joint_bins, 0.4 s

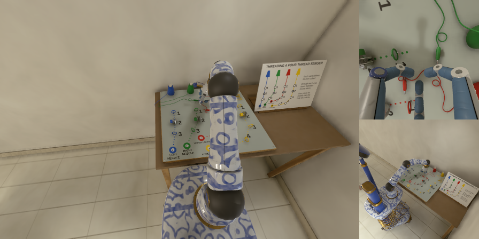R joints 4 48 -17 69 28 68 13, 633 -83 823, 5 22 -97, 76 -64 -11, 23, tips 0 -19 132, 17 10 133, -17 10 132. Torso joints 412. Base. Head -7 51. Camera 16 142 1430, 62 -7 -78, -11 -99 0

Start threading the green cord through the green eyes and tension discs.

132 149 127 95 157 148 209 41 128 128 128 128 128 128 128 128 128 128 128 128 128 128 128
